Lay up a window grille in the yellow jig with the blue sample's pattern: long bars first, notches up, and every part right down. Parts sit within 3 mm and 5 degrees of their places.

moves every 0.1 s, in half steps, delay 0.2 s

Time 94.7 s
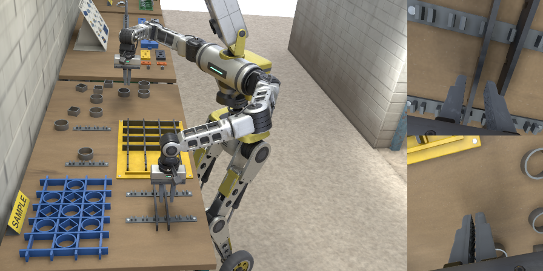C530 R435712701500600500401500486004e454671770 L492743540500600500401500486024e558667558

hold
hold
L500500500500500500476
hold
hold
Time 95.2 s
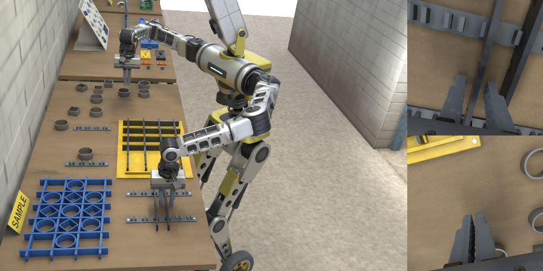C530 R435712701500600500401500486004e454671770 L492745540500600500401500486023e558668558

hold
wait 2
L500482500
L500464500
L500444502
L497438506500504500500
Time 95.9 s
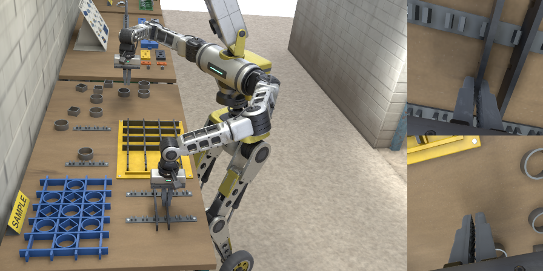C530 R435712701500600500401500486004e454671770 L492742540500600500401500486006e559667558

L494440516500518500500
L493450529500532500500
L490466543500536500500
L487480553500538500500
L484490559500538500500
